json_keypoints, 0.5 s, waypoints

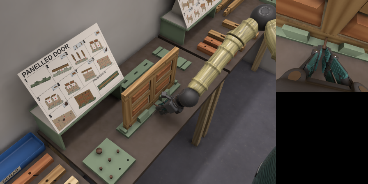R 706 -136 42, 57 -4 -82, -6 -100 0, 12. Camera 285 661 1187, 38 -54 -75, -81 -58 0
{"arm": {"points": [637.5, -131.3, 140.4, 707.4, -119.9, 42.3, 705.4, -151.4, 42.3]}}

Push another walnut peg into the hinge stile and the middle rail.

{"arm": {"points": [651.3, -132.2, 140.8, 720.2, -126.9, 42.2, 719.0, -146.9, 42.3]}}
